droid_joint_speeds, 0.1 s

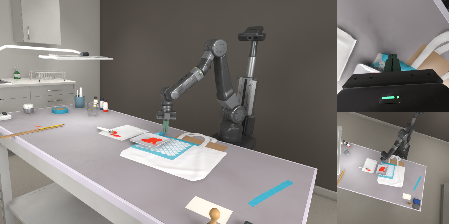R joints 28 33 96 3 50 -73, 425 -260 30, 3 3 -100, -68 73 0, 2. Torso joints 453. Camera 1458 490 450, -79 -57 -23, -59 80 7

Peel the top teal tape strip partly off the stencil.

[-0.02, 0.00, 0.02, -0.05, -0.02, -0.01, 1.00, 0.000]
